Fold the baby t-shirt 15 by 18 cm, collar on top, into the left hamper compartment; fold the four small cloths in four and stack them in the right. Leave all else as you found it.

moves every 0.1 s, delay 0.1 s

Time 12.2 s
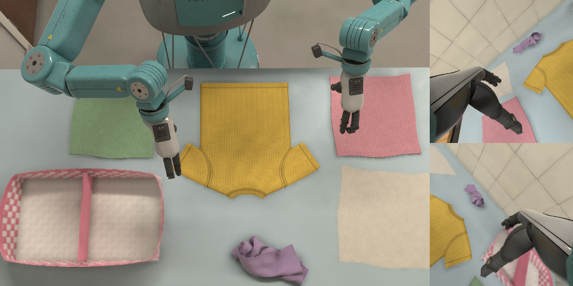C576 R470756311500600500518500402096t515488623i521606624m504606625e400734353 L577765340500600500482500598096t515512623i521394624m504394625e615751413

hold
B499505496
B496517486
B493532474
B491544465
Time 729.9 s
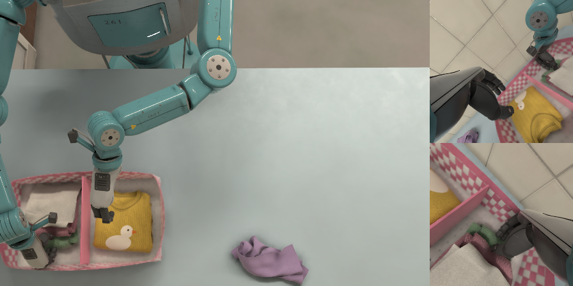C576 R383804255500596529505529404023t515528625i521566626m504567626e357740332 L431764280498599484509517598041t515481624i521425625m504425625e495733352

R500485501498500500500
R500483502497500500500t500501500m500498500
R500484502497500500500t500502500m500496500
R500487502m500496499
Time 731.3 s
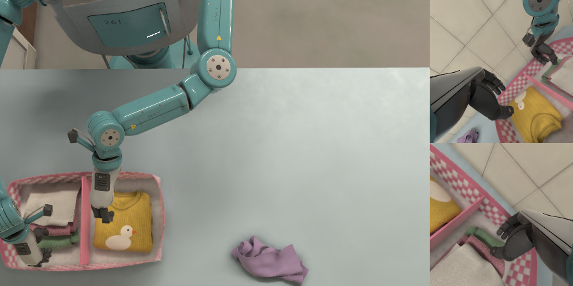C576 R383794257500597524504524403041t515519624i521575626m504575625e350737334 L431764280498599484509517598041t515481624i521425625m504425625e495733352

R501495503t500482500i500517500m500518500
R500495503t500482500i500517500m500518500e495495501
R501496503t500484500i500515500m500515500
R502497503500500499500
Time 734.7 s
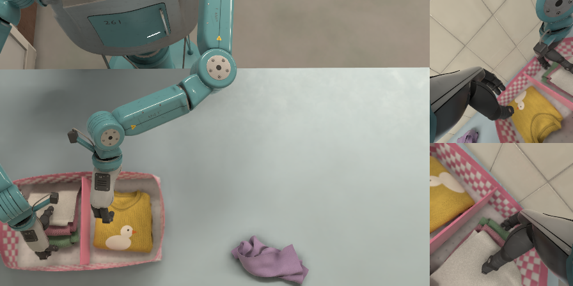C576 R385800265500597526505526404094t515492624i521602626m504601625e344740337 L431764280498599484509517598041t515481624i521425625m504425625e495733352

R500505500
R501505500
R500504500
R500503500
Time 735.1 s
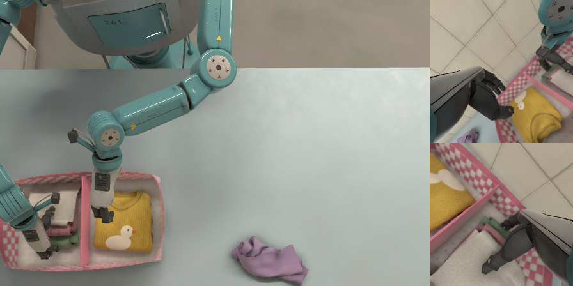C576 R385802265500597526505526403094t515492624i521602626m504601625e345741337 L431764280498599484509517598041t515481624i521425625m504425625e495733352

hold
hold
R500500501503500500500t500501500i500501499m500499500
R500501502504500500500t500505500i500496500m500495500
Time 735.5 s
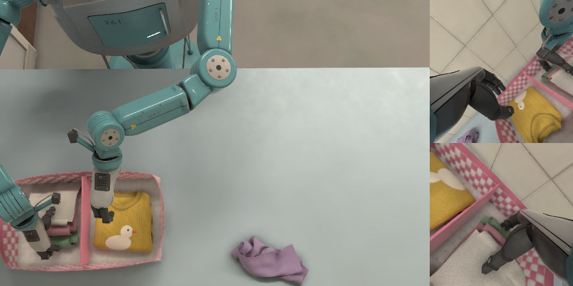C576 R385802265500596527505527404094t515492624i521601626m504601625e345741337 L431764280498599484509517598041t515481624i521425625m504425625e495733352

R500501502504500500500
R500501502503500501500t500505500i500495500m500495500
R500501502503500501500t500502500m500499500
R500502502503500500500t500508501i500495501m500497500
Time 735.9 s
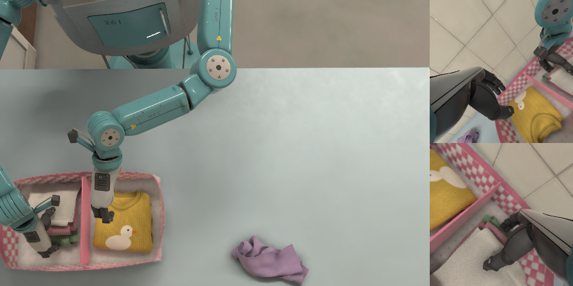C576 R385802266500595531505531405084t515497624i521597625m504596625e346741336 L431764280498599484509517598041t515481624i521425625m504425625e495733352

Rt500502500i500498500
R500501501t500507501i500496501
Rt501514500i500491500m500495500
Rt500499499i500500499m501500500
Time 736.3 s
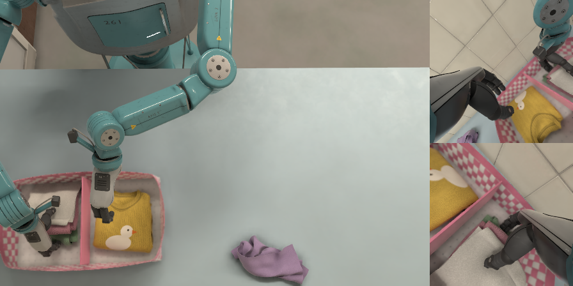C576 R385803267500594533505533406077t515502625i521593626m504594625e347741336 L431764280498599484509517598041t515481624i521425625m504425625e495733352

Rt500494499
Rt500490499i500506499
Rt500494499i500502500
Rm499501501
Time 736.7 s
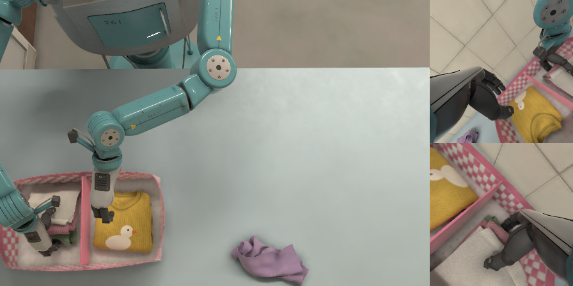C576 R385803267500594534505533406081t515498624i521595625m505594625e347741336 L431764280498599484509517598041t515481624i521425625m504425625e495733352

Rt500500501
Rt500502501m499501501
Rm500501500
hold
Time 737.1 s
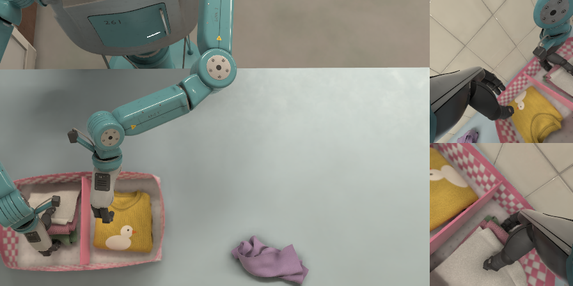C576 R385803267500594533505533406081t515499625i521594625m504594626e347741336 L431764280498599484509517598041t515481624i521425625m504425625e495733352

hold
R500501498t500502500i500498500m500499500
R500501496t500503501i500497501
R500501495499500500500t500510501i500492501m500497500
R500500495t500501500i500498500m500500499
